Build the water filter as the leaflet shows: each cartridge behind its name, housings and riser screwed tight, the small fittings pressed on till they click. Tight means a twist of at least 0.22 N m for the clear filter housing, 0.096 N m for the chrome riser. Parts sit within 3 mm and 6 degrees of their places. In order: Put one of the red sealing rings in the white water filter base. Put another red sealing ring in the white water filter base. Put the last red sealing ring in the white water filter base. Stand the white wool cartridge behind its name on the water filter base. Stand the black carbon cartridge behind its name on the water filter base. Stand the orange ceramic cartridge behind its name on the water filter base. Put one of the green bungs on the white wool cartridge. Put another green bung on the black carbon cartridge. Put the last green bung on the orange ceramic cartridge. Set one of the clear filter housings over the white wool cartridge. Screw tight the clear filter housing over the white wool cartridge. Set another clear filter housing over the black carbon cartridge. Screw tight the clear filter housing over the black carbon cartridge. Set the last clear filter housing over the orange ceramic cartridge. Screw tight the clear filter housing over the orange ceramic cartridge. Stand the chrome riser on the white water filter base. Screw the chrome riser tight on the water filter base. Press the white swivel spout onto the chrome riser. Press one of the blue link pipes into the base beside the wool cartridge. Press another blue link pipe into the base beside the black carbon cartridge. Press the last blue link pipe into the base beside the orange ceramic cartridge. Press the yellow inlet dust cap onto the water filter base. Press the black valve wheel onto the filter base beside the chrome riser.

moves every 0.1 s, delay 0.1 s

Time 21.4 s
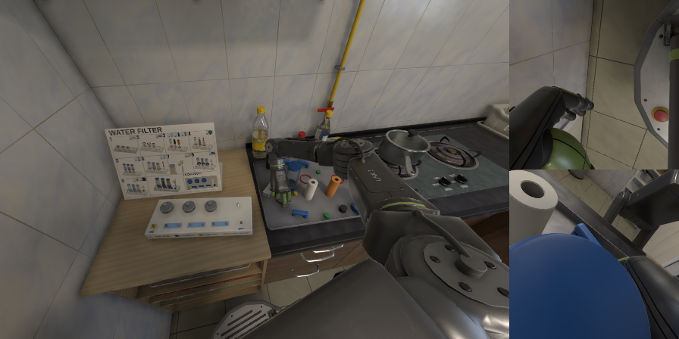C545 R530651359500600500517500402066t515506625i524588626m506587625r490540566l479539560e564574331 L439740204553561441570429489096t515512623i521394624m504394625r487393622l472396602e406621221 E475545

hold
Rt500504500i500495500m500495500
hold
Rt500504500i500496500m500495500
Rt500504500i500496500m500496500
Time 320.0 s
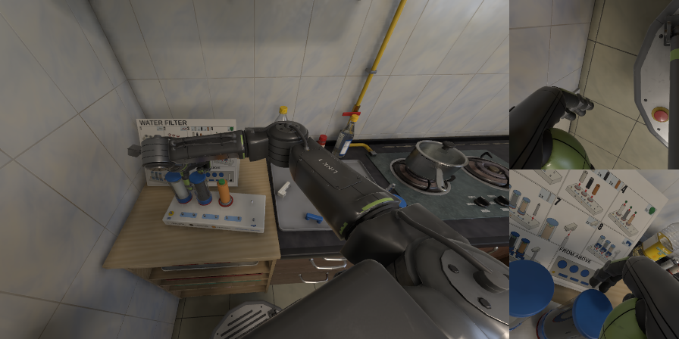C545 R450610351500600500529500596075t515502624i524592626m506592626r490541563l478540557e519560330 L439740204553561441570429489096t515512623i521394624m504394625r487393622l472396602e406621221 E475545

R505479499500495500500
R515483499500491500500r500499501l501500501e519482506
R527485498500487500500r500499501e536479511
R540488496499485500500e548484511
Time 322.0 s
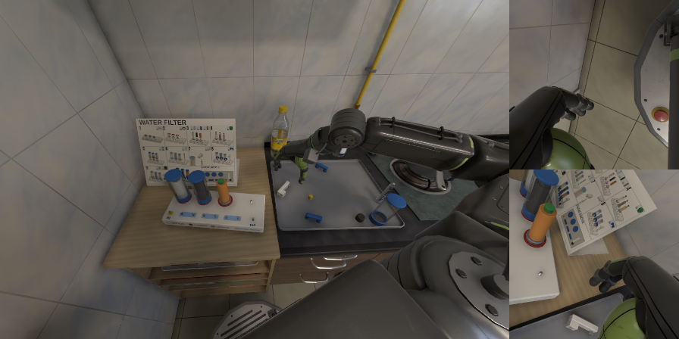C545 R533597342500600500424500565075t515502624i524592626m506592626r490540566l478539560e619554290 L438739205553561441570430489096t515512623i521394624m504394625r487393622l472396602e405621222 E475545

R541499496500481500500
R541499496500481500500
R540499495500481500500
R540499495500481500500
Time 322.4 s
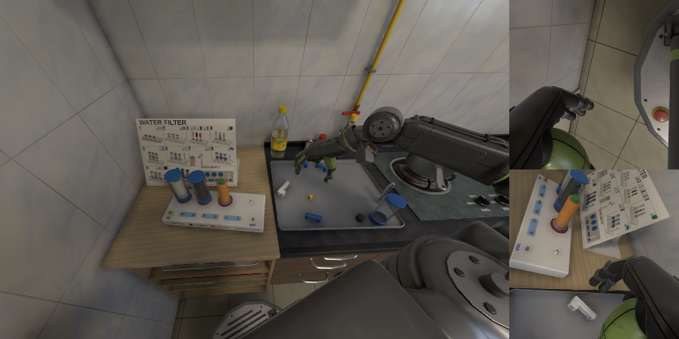C545 R550597340500600500409500542075t515502624i524592626m506592626r490540566l478539560e624554277 L438739205553561441570430489096t515512623i521394624m504394625r487393622l472396602e404621222 E475545

R540499496500481500500
R541499496500481500500
R542500495500481500500e502505493 Le501500500
R542500495500481499500
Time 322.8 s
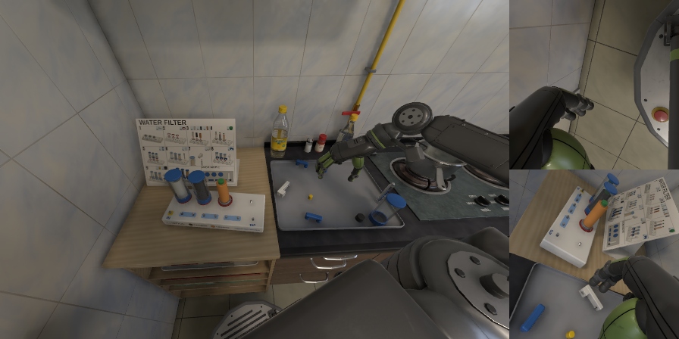C545 R568597338499600500401499515075t515502624i524592626m506592626r490540566l478539560e625555272 L438739205553561441570430489096t515512623i521394624m504394625r487393622l472396602e405621222 E475545

R543499495500481499500
R544499495500481499500
R545500495500481499500
R547501495500481499500
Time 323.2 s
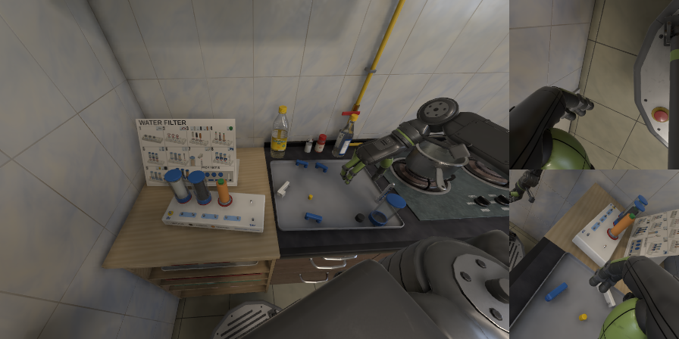C545 R587597336499600500401499488075t515502624i524592626m506592626r490540566l478539560e625555272 L438739205553561441570430489096t515512623i521394624m504394625r487393622l472396602e405621222 E475545

R550503495500481499500
R548507495500481498500
R543513495499481498500
R536521496499481498500
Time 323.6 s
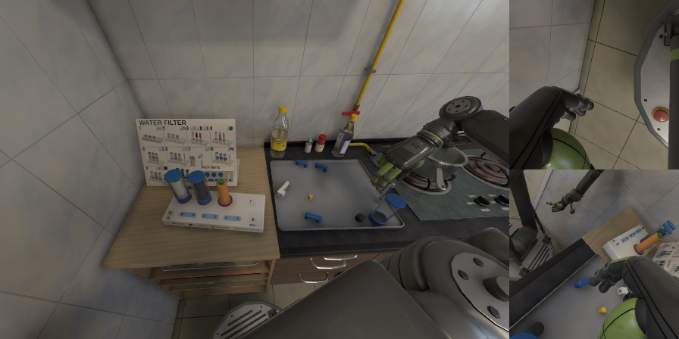C545 R608600334499600501408499461075t515502624i524592626m506592626r490540566l478539560e624555276 L438739205553561441570430489096t515512623i521394624m504394625r487393622l472396602e404621222 E475545

R528527497500482498500
R517529498500485498500
R508526499500489498500
R503517499500493499500
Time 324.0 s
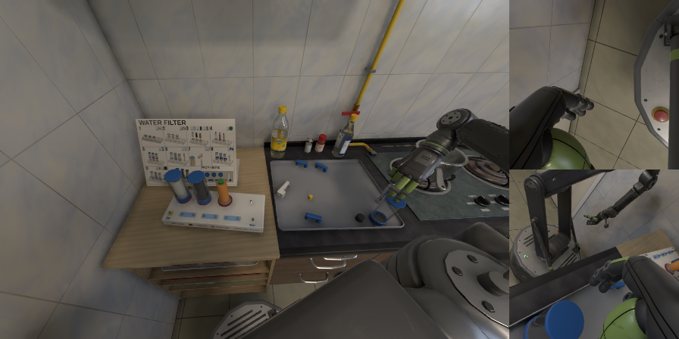C545 R618611333499600500420500440075t515502624i524592626m506592626r490540566l478539560e622554281 L438739205553561441570430489096t515512623i521394624m504394625r487393622l472396602e404621221 E475545

R500506499
hold
hold
hold
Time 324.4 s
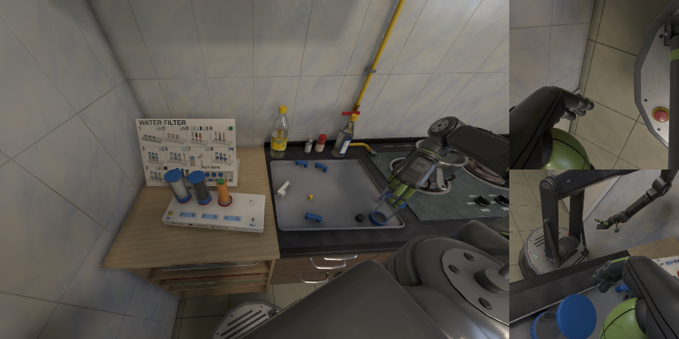C545 R619615332500600500422500437075t515502624i524592626m506592626r490540566l478539560e622554281 L438739205553561441570430489096t515512623i521394624m504394625r487393622l472396602e404621221 E475545

hold
R498499500
R497499500
hold
R498498500
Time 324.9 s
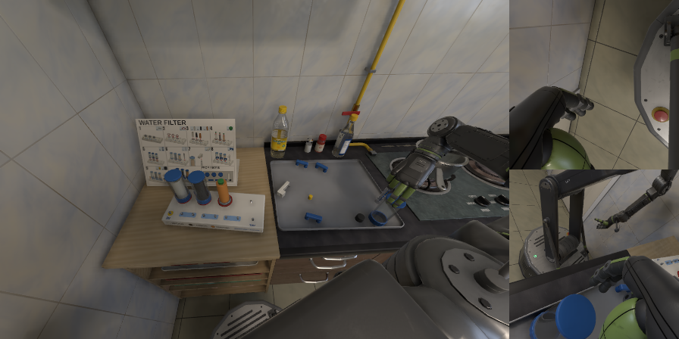C545 R619615333500600500422500437075t515502624i524592626m506592626r490540566l478539560e622554281 L438739205553561441570430489096t515512623i521394624m504394625r487393622l472396602e404621221 E475545

hold
hold
R503502498
R507506496
R506510496499500499500
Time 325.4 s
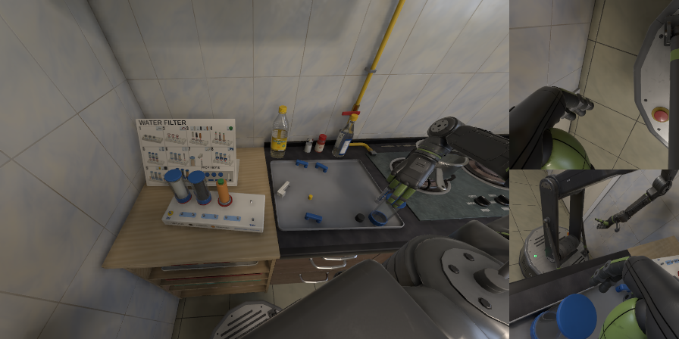C545 R620616332500600500422500437075t515502624i524592626m506592626r490540566l478539560e622554281 L438739205553561441570430489096t515512623i521394624m504394625r487393622l472396602e405621221 E475545

R502513498
R499513499
R499510499
R499505500
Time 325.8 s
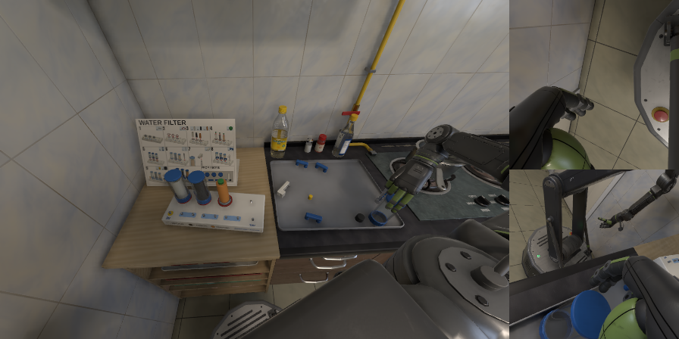C545 R621621331500600499422500437075t515502624i524592626m506592626r490540566l478539560e622554282 L438739205553561441570430489096t515512623i521394624m504394625r487393622l472396602e404621221 E475545

hold
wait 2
Rt500506500i499495500m500495500
hold
Rt500506500i500496500m500495500
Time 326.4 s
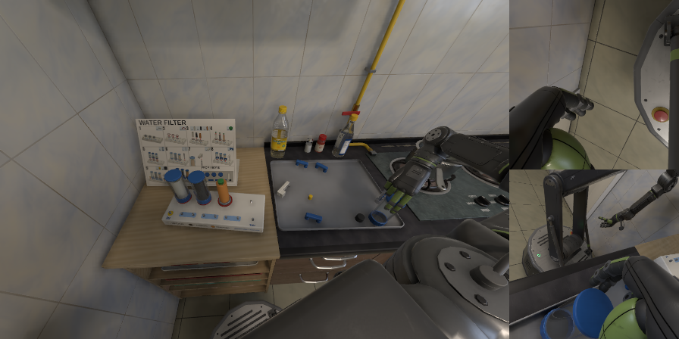C545 R621622332500600499422500437069t515505624i524589626m506589626r490540566l478539560e622555283 L438739205553561441570430489096t515512623i521394624m504394625r487393622l472396602e404621221 E475545

Rt500505500i500496500m500495500
Rt500505500i500496500m500495500
Rt500505500i500496500m500495500
Rt500504500i500495500m500495500
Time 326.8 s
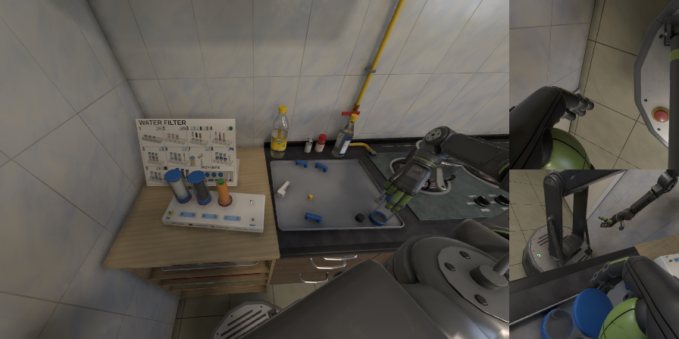C545 R621622332500600499422500437057t515512624i523584626m506583626r490540566l478539560e622555283 L438739205553561441570430489096t515512623i521394624m504394625r487393622l472396602e404621221 E475545

Rt500504500i500495500m500494500
Rt500499500i500495500m500500499
Ri500495500
Rt500503500i500499500m500497499
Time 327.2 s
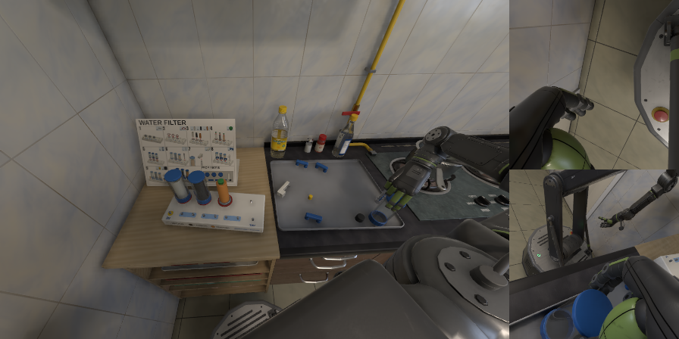C545 R621622332500600499422500437052t515513624i524579626m506580626r490540566l478539560e622555283 L438739205553561441570430489096t515512623i521394624m504394625r487393622l472396602e405621221 E475545

Rt501513499i500497499m500493499r500500498l501501498
Rt501520498i499493499m500490499r500500497
Rt501521497i499491499m500490498r500500497l501500497
R499493499t501521497i499490499m500488498r500500497l501500497
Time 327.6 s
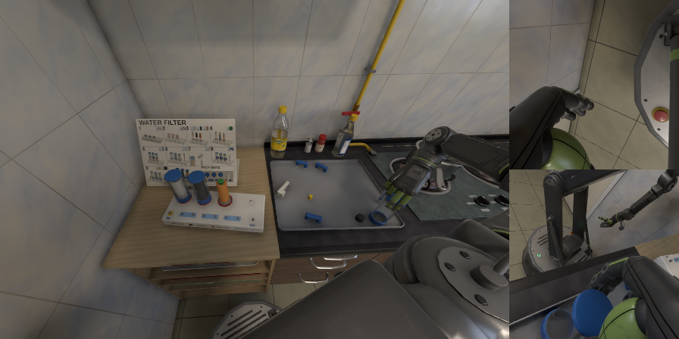C545 R621622332500600499422500437050t515514624i524578625m506580625r490540564l479539558e622555283 L438739205553561441570430489096t515512623i521394624m504394625r487393622l472396602e404621221 E475545

R498483499501499500500i499489498r500500497
R490474500501498500500r500500497l500500498
R479471502500497500500t501521496r500500497l500500498
R467471503499496500500
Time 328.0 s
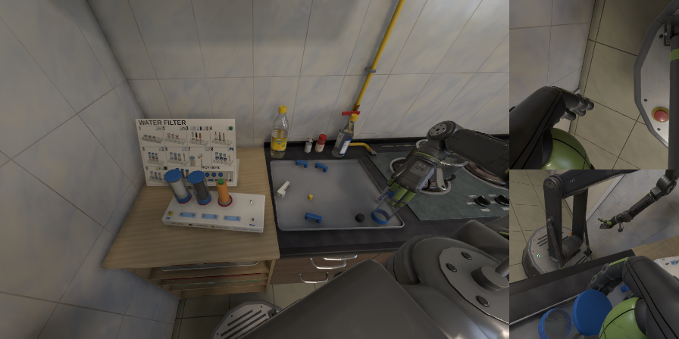C545 R619616332500600500423501436049t515514625i524577625m506579626r490540561l479539555e622554281 L438739205553561441570430489096t515512623i521394624m504394625r487393622l472396602e404621221 E475545

R457472504499496501500i499491499m500489497r500501498l500501498
R451474505500496501500
R448476505500496500500
R448477505500496500500r499501498l500501498
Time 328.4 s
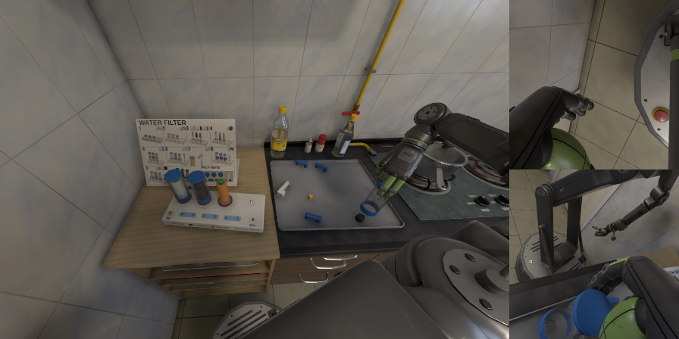C545 R603604334500600500427500431049t516515624i524577625m506579625r491541558l479540553e622554282 L438739205553561441570430489096t515512623i521394624m504394625r487393622l472396602e404621221 E475545

R448478505500496501500
R448478504500495501500
R449478504500494501500r500502499l500501500
R449477504500494501500
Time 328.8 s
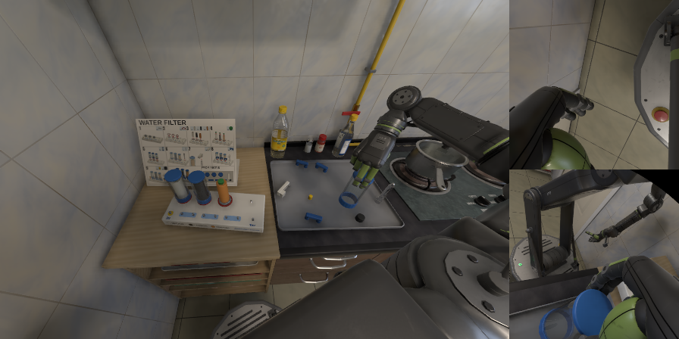C545 R578594336501600500433501426049t516515624i524577625m506579625r490542556l478541551e618554292 L438739205553561441570430489096t515512623i521394624m504394625r487393622l472396602e405621221 E475545

R448477504500494500500e481494530
R448478504500494500500e479490532 Le504498500
R448478504500494501500e476489531
R449478504500494500500
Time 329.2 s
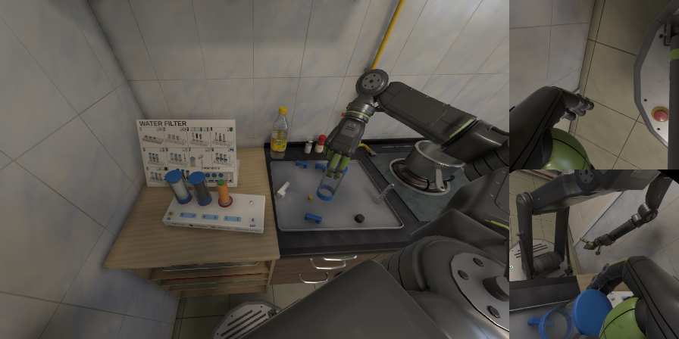C545 R556586338501600500440500420049t516515624i524577625m506579625r490543556l478542551e609552306 L438740205553561441570429489096t515512623i521394624m504394625r487393622l472396602e406622221 E475545

R449477504500494500500
R448477503500494501500
R448478503501494501500
R449478503501494500500
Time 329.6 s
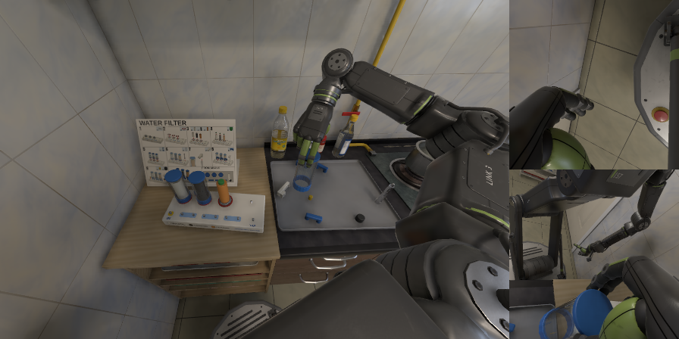C545 R535576341500600500448500415049t516515624i524577625m506579625r490543556l478542551e594547320 L438739205553561441570430489096t515512623i521394624m504394625r487393622l472396602e405621221 E475545

R449478503500494500500e456484525
R449478503500494500500e455484521
R449477503501494500500e452484518
R449478503501494501500e449484515
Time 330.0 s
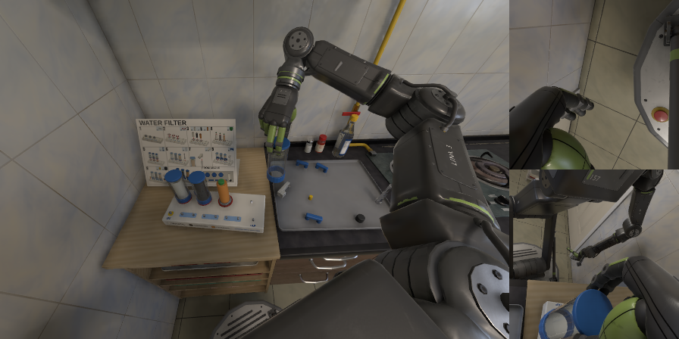C545 R513567343501600500456500410049t516515624i524577625m506579625r490543556l478542551e575540329 L438739204553561441570430489096t515512623i521394624m504394625r487393622l472396602e406621221 E475545

R449478503501494501500e446484511
R450482503501494500500e444486507
R449486503501493500500e440488503
R452496502501493500500e443494500
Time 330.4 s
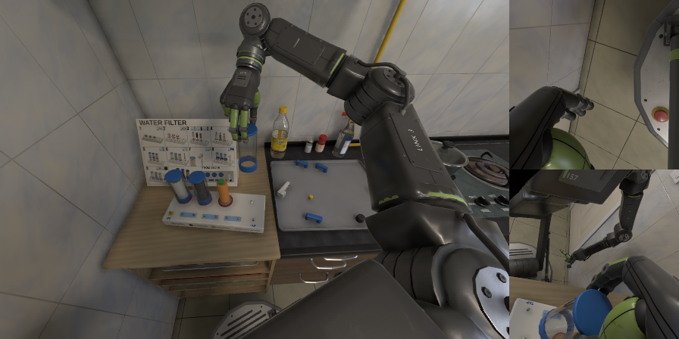C545 R491559345500600500465500406049t516515624i524577625m506579625r490543556l478542551e550533333 L439739204553561441570429489096t515512623i521394624m504394625r487393622l472396602e406621221 E475545

R458509502501493500500e452500497
R469523502501494501500
R479535502501495501500
R489538501501495500500
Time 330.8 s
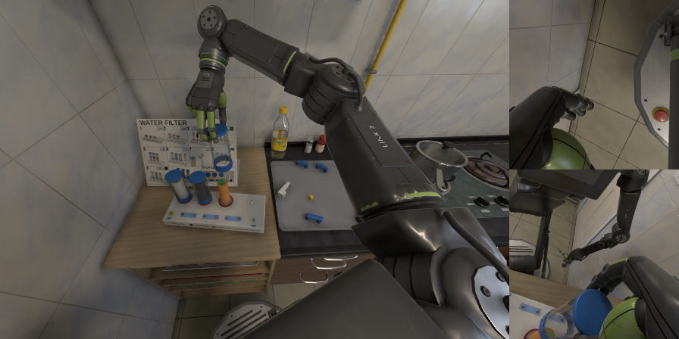C545 R474565347500600500474500403049t516515624i524577625m506579625r490543556l478542551e535537333 L439740204553561441570429489096t515512623i521394624m504394625r487393622l472396602e406621221 E475545

R496533500
R499522499500498501500
R501509499
hold
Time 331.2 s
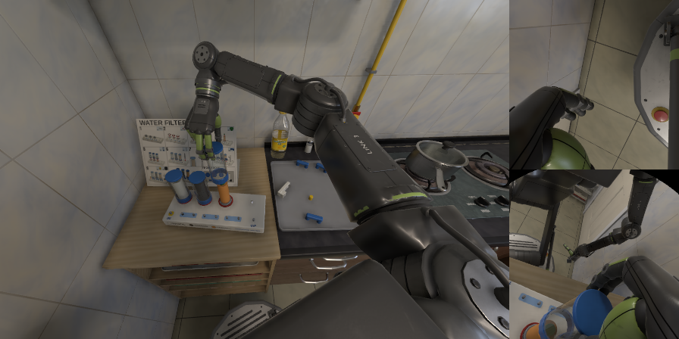C545 R472578347500600500478500402049t516515624i524577625m506579625r490543556l478542551e534543333 L439739204553561441570429489096t515512623i521394624m504394625r487393622l472396602e406621221 E475545

hold
hold
Rt500521496m500488497
R503498499
hold
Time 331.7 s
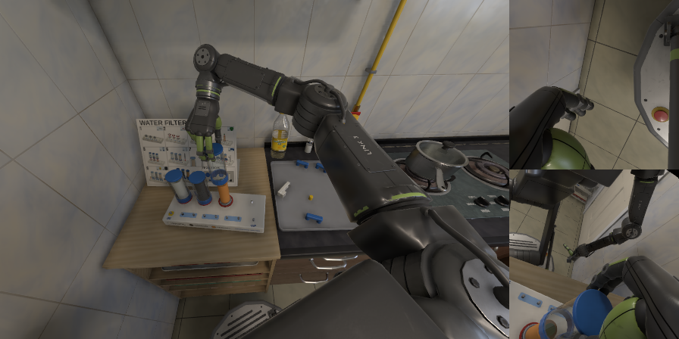C545 R472578347500600500478500402049t515515624i524577625m506579625r490543556l478542551e534543334 L439740204553561441570429489096t515512623i521394624m504394625r487393622l472396602e406621221 E475545

hold
hold
R502510500
R503523502e502508502
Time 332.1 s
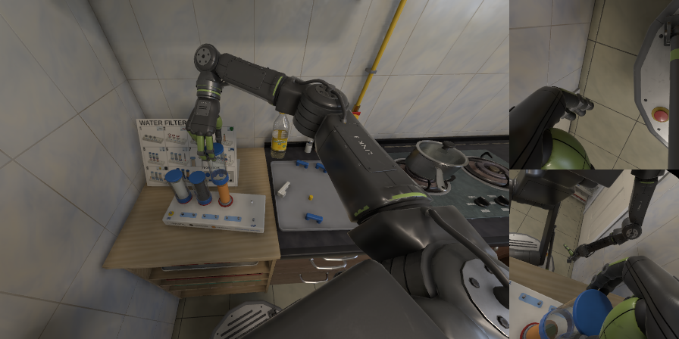C545 R472579347500600501478500402049t515515624i524577625m506579625r490543556l478542551e535543334 L439740204553561441570429489096t515512623i521394624m504394625r487393622l472396602e406621221 E475545

R503533502
R503536501
R502539500
R501538499
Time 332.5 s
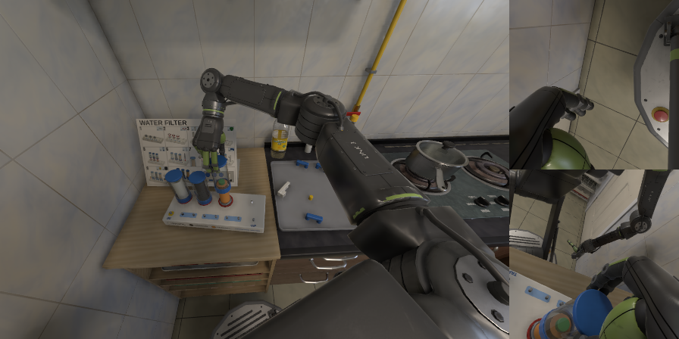C545 R473595348500600500478500402049t515515624i524577625m506579625r490543556l478542551e536551335 L439739204553561441570429489096t515512623i521394624m504394625r487393622l472396602e406621221 E475545

R501533499
R501525499e500510500
R501513499
R501503499
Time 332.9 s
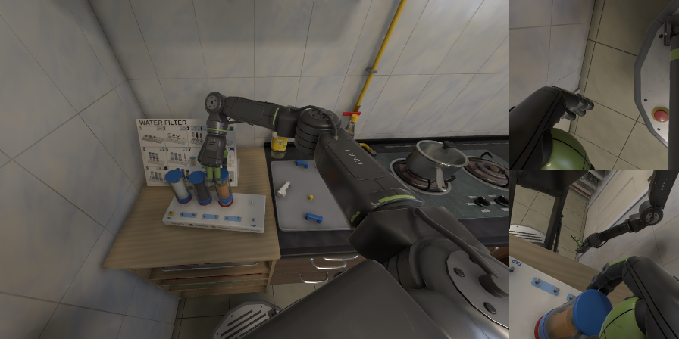C545 R473606348500600500478500402049t515515624i524577625m506579625r490543556l478542551e537555335 L439739204553561441570429489096t515512623i521394624m504394625r487393622l472396602e406621221 E475545

hold
hold
R501499499
R500501499
R500503499
